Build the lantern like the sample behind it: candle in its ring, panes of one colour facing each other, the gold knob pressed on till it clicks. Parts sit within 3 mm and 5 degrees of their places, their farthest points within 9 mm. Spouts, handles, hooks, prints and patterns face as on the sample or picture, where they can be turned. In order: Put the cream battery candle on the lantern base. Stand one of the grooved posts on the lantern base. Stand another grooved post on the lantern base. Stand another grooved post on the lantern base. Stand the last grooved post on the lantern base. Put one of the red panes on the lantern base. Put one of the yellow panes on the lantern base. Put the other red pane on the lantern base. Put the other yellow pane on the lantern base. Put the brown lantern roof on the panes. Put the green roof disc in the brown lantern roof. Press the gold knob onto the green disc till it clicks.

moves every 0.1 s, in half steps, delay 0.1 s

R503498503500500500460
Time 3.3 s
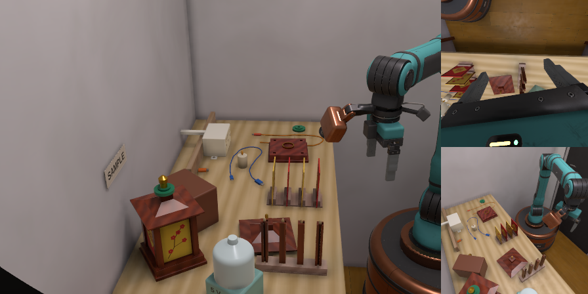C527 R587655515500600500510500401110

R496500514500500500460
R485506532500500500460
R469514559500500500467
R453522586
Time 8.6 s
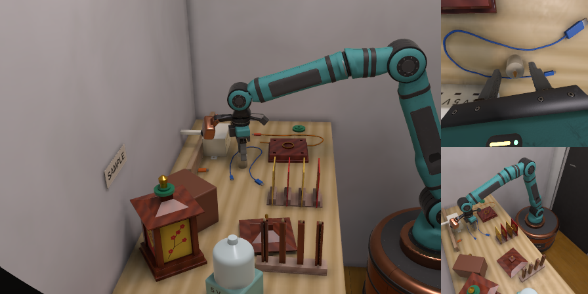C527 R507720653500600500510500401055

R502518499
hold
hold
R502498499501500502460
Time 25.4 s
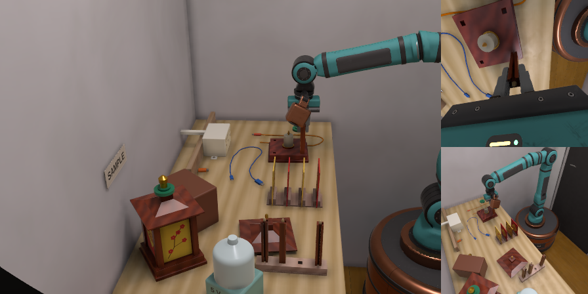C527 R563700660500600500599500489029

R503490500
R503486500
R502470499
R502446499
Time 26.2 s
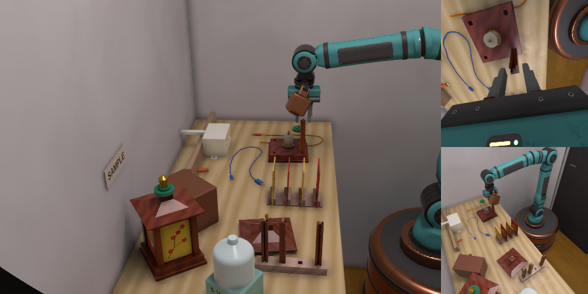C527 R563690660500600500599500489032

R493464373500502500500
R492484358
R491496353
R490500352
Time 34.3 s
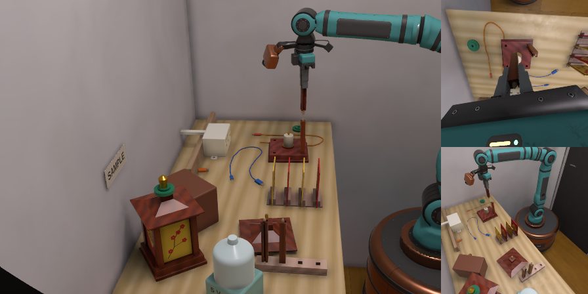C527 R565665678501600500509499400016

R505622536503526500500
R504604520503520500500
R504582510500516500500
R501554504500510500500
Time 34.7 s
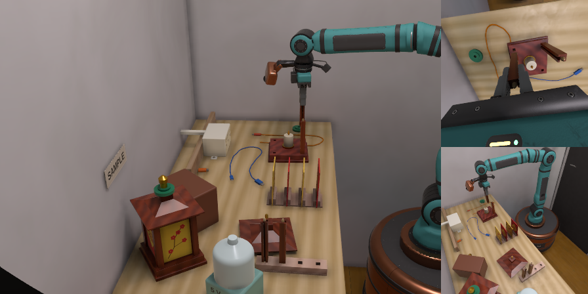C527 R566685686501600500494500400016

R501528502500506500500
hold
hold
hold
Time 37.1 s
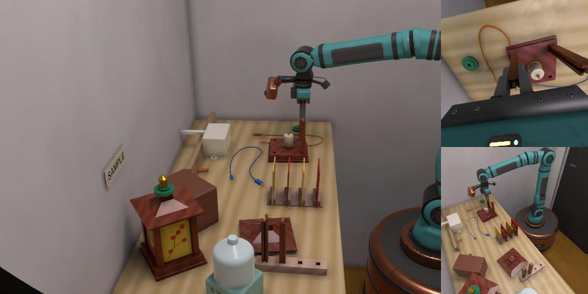C527 R566699686500600500489500401016

hold
R503504500
R503498500500500500516
R503496500
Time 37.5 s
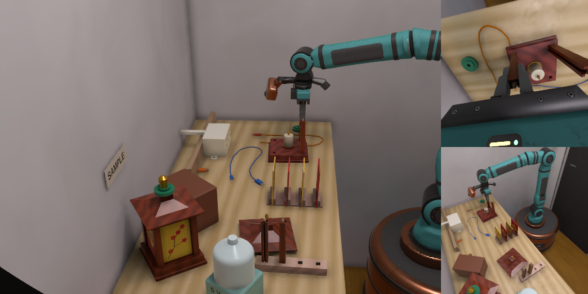C527 R566699686500600500489500401017

R504492499
R503490497
R503486497
R502470499
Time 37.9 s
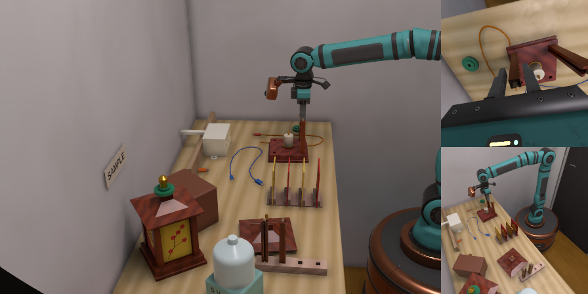C527 R566699686500600500489500401032

R502446499
R500416497
R499394487
R493392458
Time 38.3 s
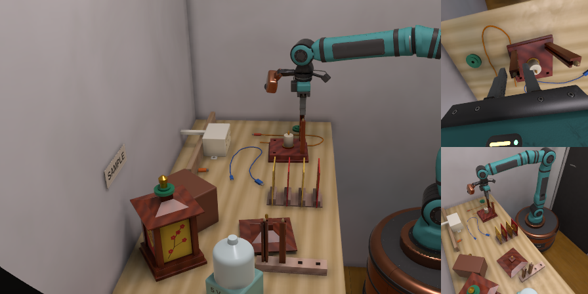C527 R566690686500600500489500401032

R487406424
R479434391500502500500
R475458371
R472478362
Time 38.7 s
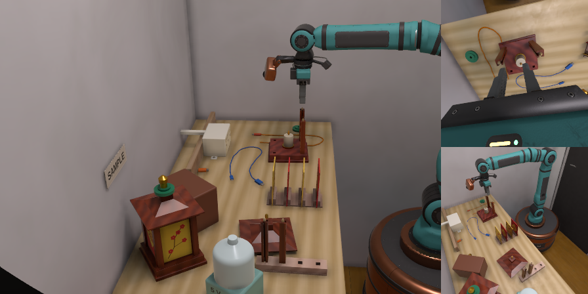C527 R563675674500600500489500401032

R470490359
R471496358
R471498358
R471498358498502501500
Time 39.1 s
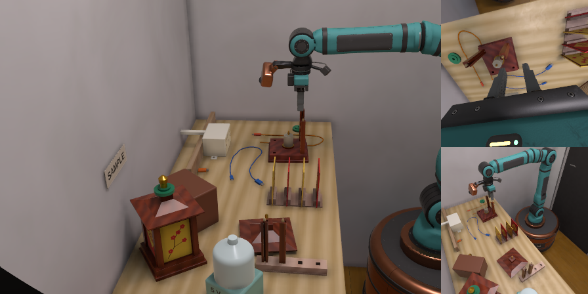C527 R558674651500600501488501401032

R471498358
R471500358
R471500358499502498500
R471500358
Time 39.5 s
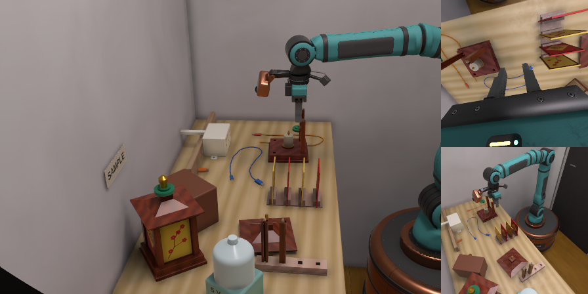C527 R553673627500600501487501401032

R468498358
R470498356
R471498358498502501500
R471500358
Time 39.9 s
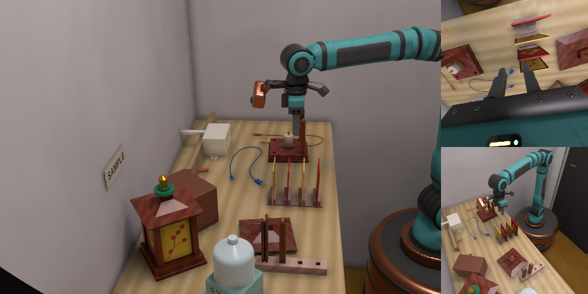C527 R548673604501600501487501401032

R470498359
R470500359
R470498359
R470498359
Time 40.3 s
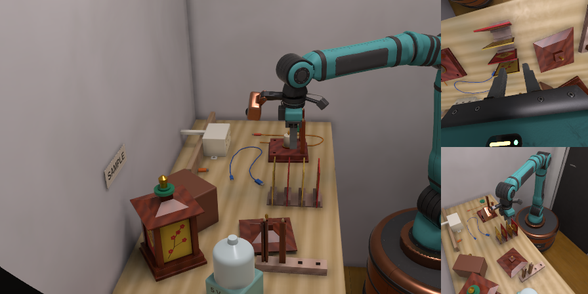C527 R543673583500600501486501401032

R470498359497502500500
R471498361
R471498361
R472498359
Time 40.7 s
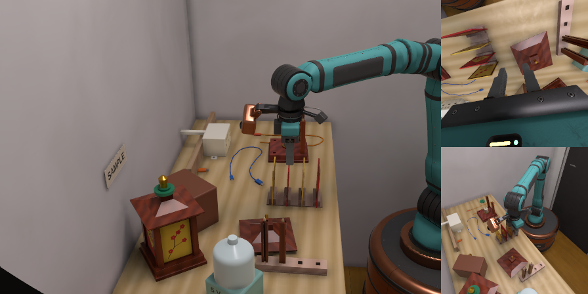C527 R537673557500600500485501401032

R471500361
R472504362500502500500
R472512365
R473530369
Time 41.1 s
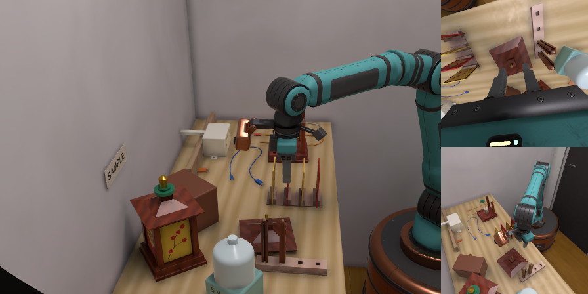C527 R532673533500600501485501401032

R475550378
R481572408
R488588441498502501500
R496592471
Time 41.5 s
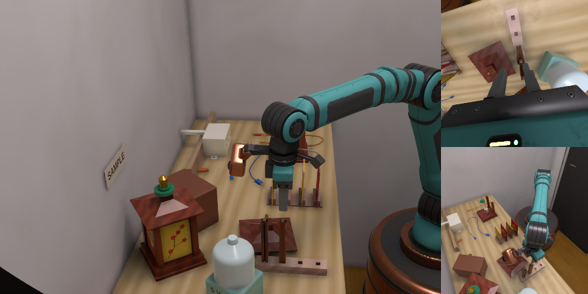C527 R528683514500600501484501401032

R501590492
R502576499
R501560502
R501536502
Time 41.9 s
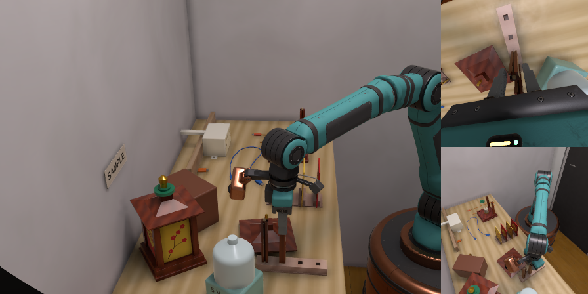C527 R528697512500600501483501401032

hold
hold
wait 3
R501496504
R501496507
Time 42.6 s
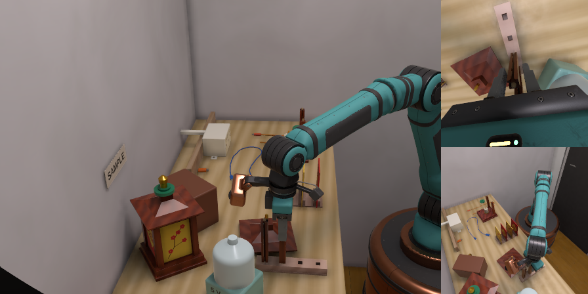C527 R528701512500600500483500401032

hold
hold
hold
hold
R501498502500500500468
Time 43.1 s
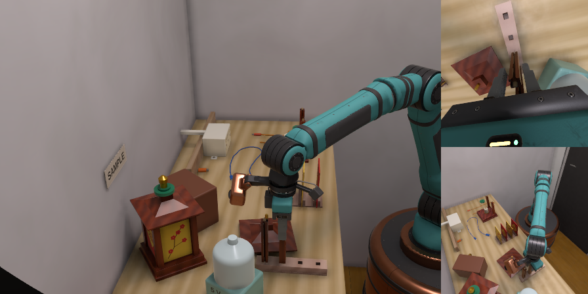C527 R528701512500600500483500401032

hold
hold
hold
R503486503
R503464503
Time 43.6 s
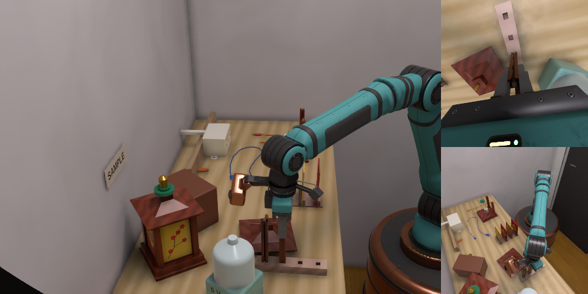C527 R528701512500600500483500401016

R504436510
R503408524
R504396550
R506396577500498500500
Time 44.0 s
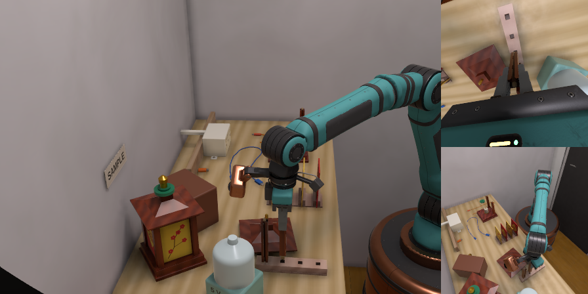C527 R528695513500600500483500401016

R509410604
R510422624
R511438637
R509450641500498500500
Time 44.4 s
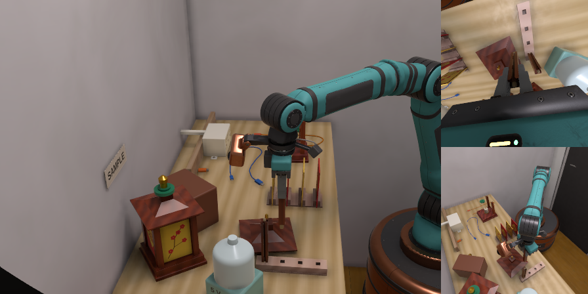C527 R529678528500600500484500401016

R510458642
R510462645
R512464647
R512464647
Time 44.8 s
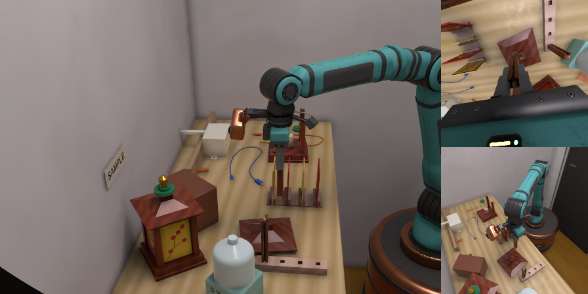C527 R530670551500600500485500401016

R510464645500498500500
R510464645
R512464647
R512466647
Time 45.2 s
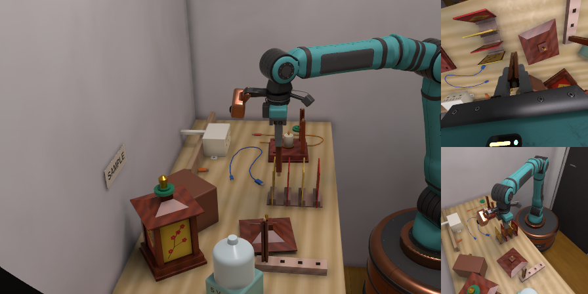C527 R531665575500600499486499401016

R512468647
R512470647501498502500
R512474647
R512480647
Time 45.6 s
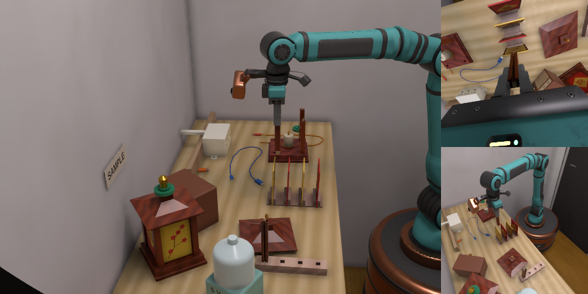C527 R533660599500600499486499401016

R510488648
R510496648502498499500
R512506647
R512520644
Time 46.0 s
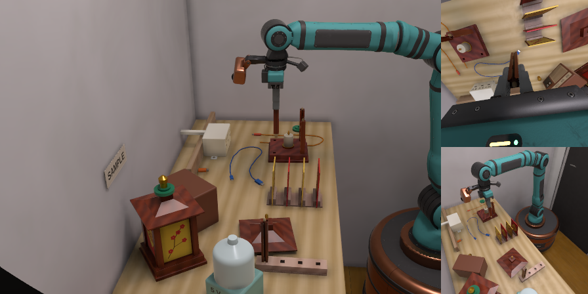C527 R534658624500600499487499401016

R511538640
R510556632
R508578618503498500500
R508600600
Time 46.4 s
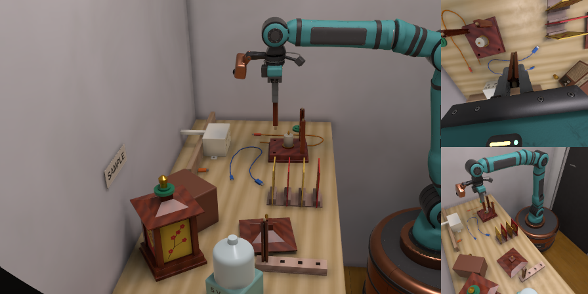C527 R536663647500600499488499401016

R505612575
R505616551501498502500
R504602529
R505582514
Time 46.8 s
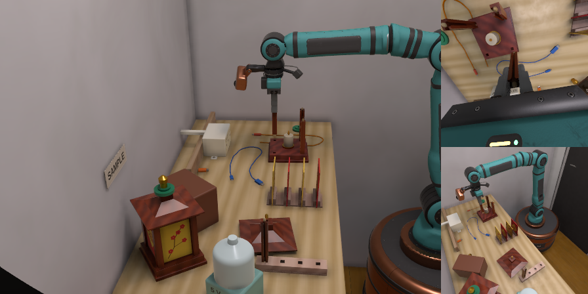C527 R537681662500600500489500401016

R504554505
R503528500
hold
hold
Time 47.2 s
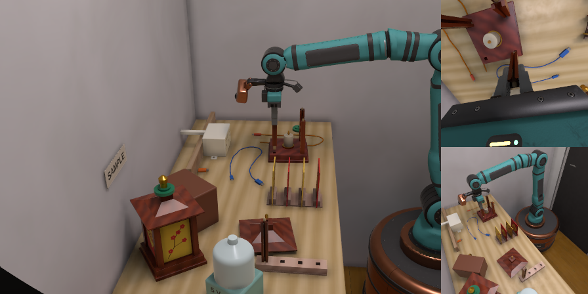C527 R537692664500600500489500401016

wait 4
R502498496
hold
hold
hold
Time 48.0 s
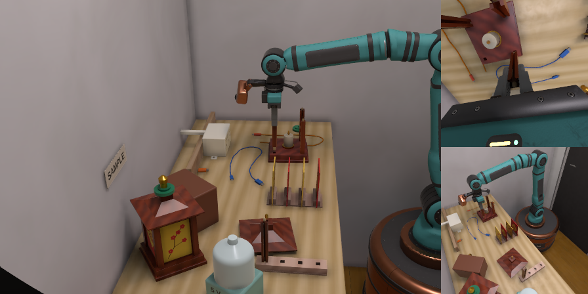C527 R537692663500600500489500401016

hold
R502502499
R503508497
R503514497
R503516497
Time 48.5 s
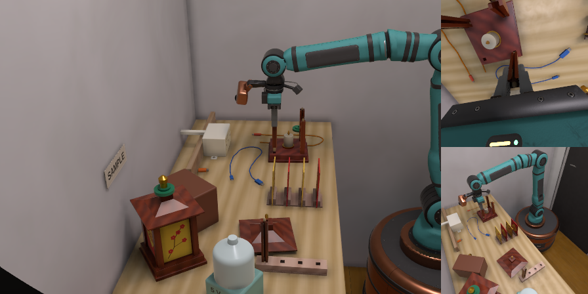C527 R537693663500600500489500401016

R502516499
R502518499
R502520499
R503522500
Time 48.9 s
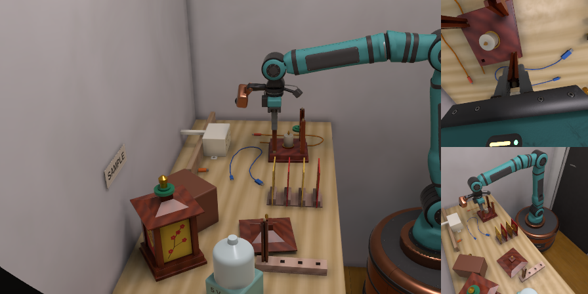C527 R537696663500600500489500401016

R502524499
R500526500
hold
hold
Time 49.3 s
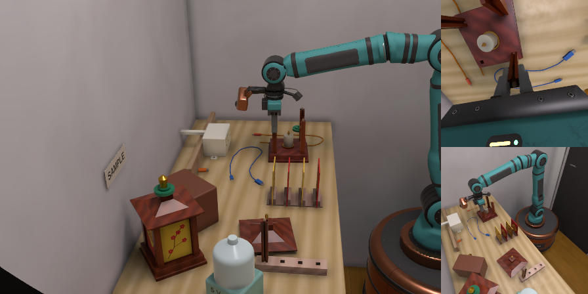C527 R537699663500600500489500401016

hold
R503504500
R503498500500500500516
R503496500
R504492499
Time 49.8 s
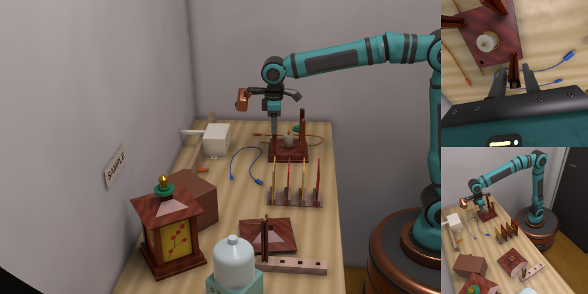C527 R537700663500600500489500401032

R504488499
R502486499
R502470499
R502450499
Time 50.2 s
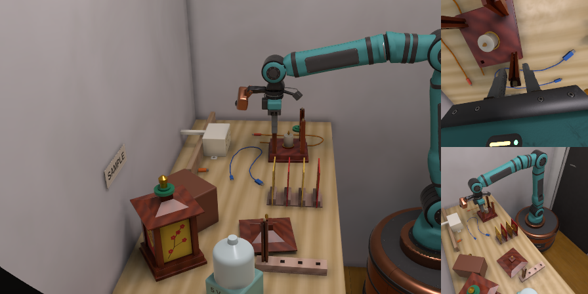C527 R537698663500600500489500401032

R502418496
R501396489
R497394460
R492406427
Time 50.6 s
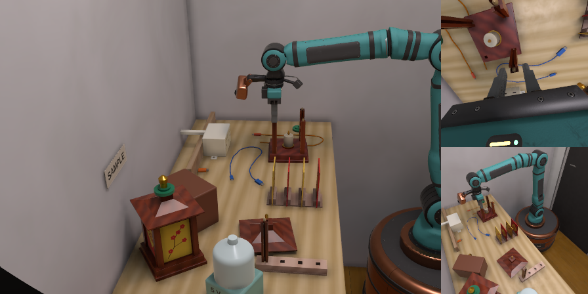C527 R537685662500600500489500401032

R487432394500502500500
R484456373
R484476363
R484488360
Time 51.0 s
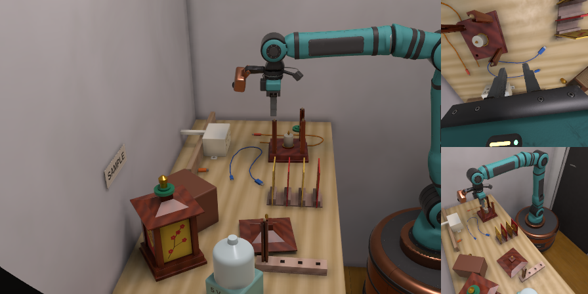C527 R534675646500600501488501401032

R484494360500502500500
R482496359
R482498359
R482496359497502500500
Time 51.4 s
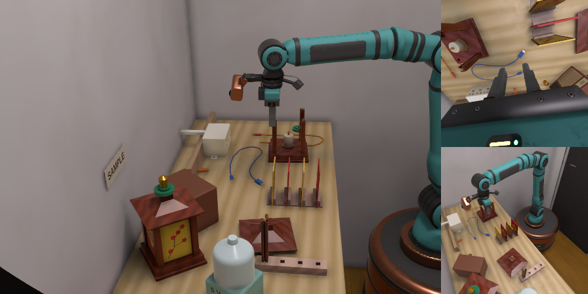C527 R531674622500600501488501401032

R484496360
R482498361497502500500
R481498360
R481496360
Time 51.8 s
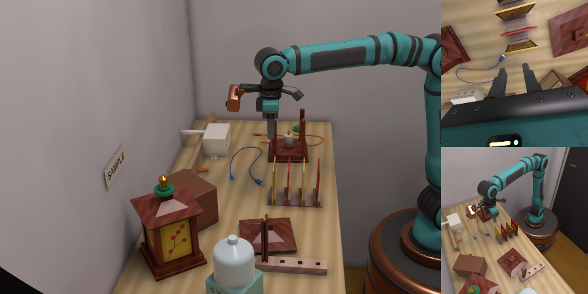C527 R528673599500600501487501401032

R482498359500502500500
R484496360
R484498360
R482496361497502500500
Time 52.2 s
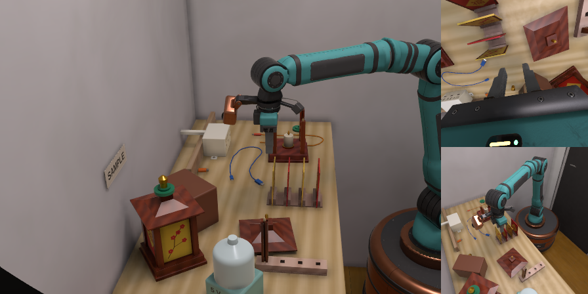C527 R525673578500600501486501401032

R482498361
R484496363497502500500
R484496363
R484498363500502500500
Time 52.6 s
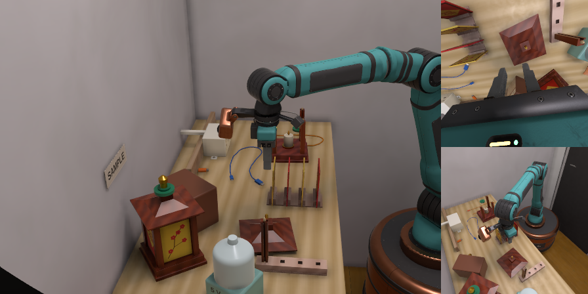C527 R521673552500600500485500401032

R482504361
R484514363
R484532370497502500500
R487550381
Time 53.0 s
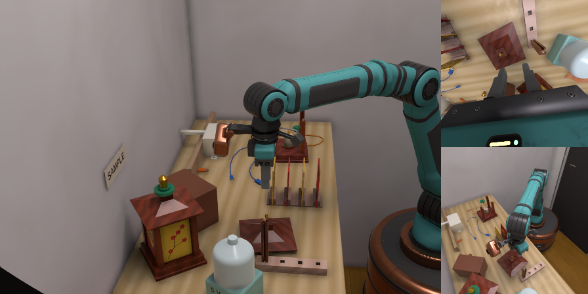C527 R519674532500600501484501401032

R490572413
R495586443500502500500
R499592474
R501588492
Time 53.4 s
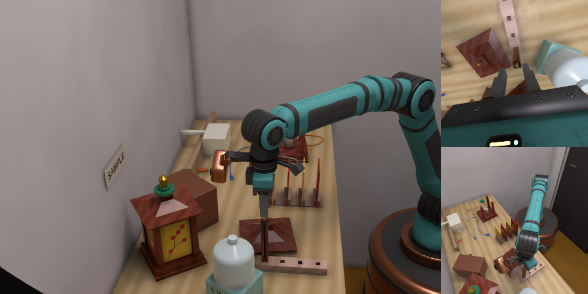C527 R516687514500600501483501401032

R500574500498500501500
R501558502
R503534503
R503516503
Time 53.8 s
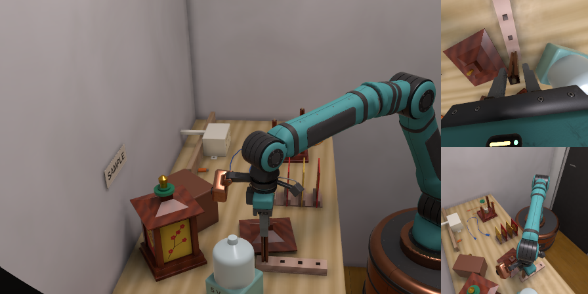C527 R516700514500600500483500401032

hold
hold
hold
hold
hold
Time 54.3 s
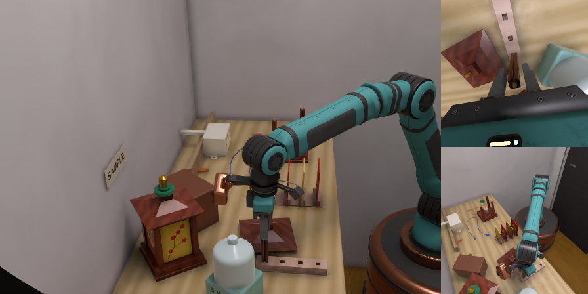C527 R516701514500600500483500401032

R501496504
hold
hold
R503496503
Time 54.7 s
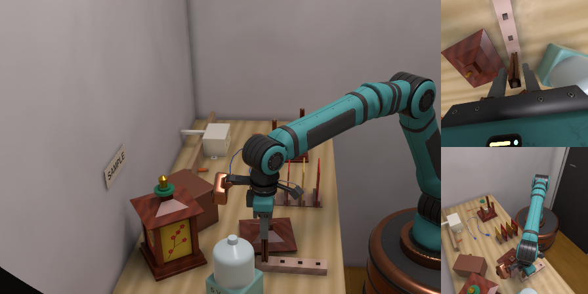C527 R516701514500600500483500401032

hold
hold
R503496503500500500468
hold
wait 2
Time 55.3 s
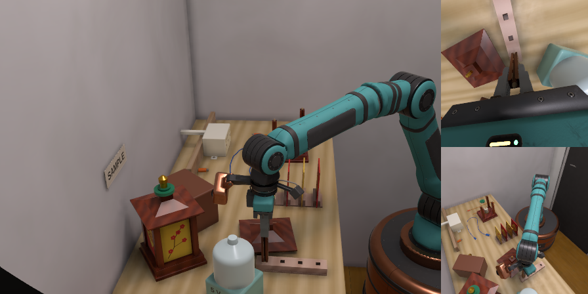C527 R516701514500600500483500401016

R501486502
R501466502
R502438509
R504412520
R508396546
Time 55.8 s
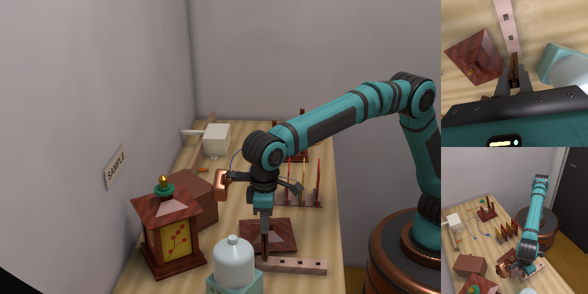C527 R516697514500600500483500401016

R511394573
R515406599500498500500
R516418619
R520434629
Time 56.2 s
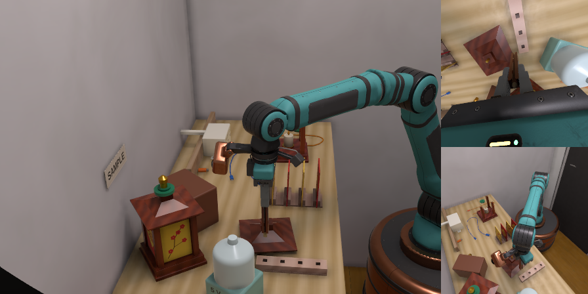C527 R518681524500600500483500401016

R521444636
R521452639500498500500
R520456642
R520458642
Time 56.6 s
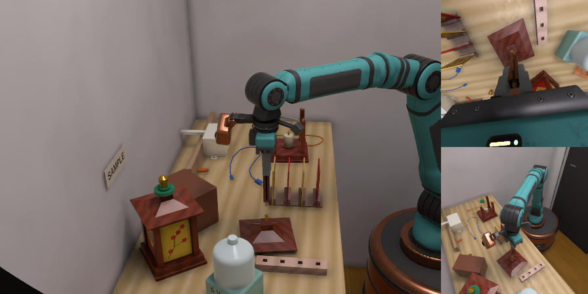C527 R521671545500600500484500401016

R520460642
R522460640
R520460642
R522460640500498500500
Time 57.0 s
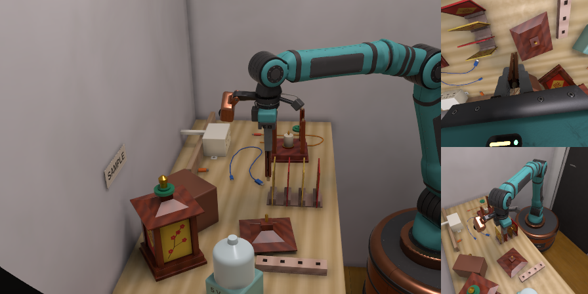C527 R524665569500600500484500401016

R520460642
R522460640
R520460642503498500500
R522462640
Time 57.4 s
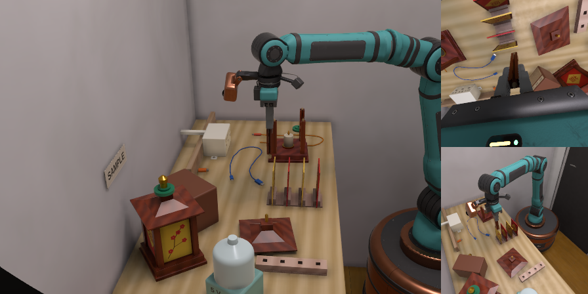C527 R527658592500600499485499401016

R519464640
R522466640
R520470642500498500500
R520476642
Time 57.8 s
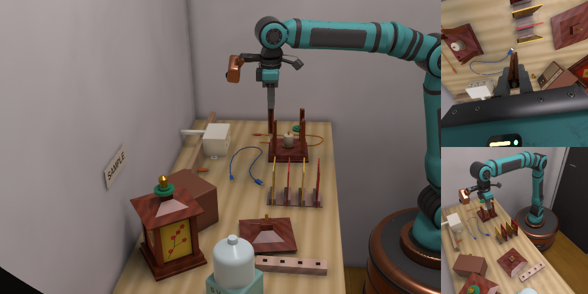C527 R530653612500600500486500401016

R522480643
R522488643
R522496643
R522506643503498500500
